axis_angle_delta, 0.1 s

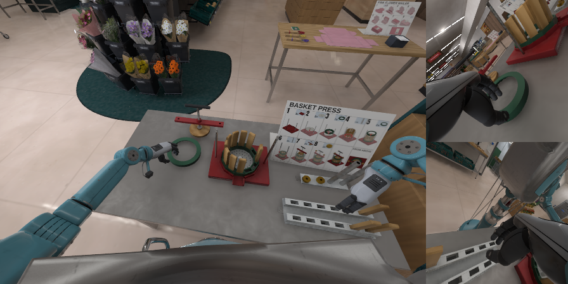R 233 -448 168, -9 2 -100, -44 89 6, 23, tips 15 28 124, 24 65 126, 6 66 126. L 519 176 53, 17 -16 -97, -72 66 -23, 36, tips 15 -22 124, 24 -72 125, 7 -72 125. Base. Head -3 53. Camera 112 -4 696, 60 -3 -80, -5 -100 0

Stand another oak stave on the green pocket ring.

right position: -1.5 -2.6 -0.2; rotation: -0.01 -0.10 0.99 9.6; gripper: 2.3; thumb: 0.0 0.0 0.0; index: 0.0 -0.1 0.0; middle: 0.0 -0.1 0.0
left position: 0.0 0.0 0.0; gripper: 3.6; thumb: 0.0 0.0 0.0; middle: 0.0 0.0 0.0
base: 0.0 0.0 0.0
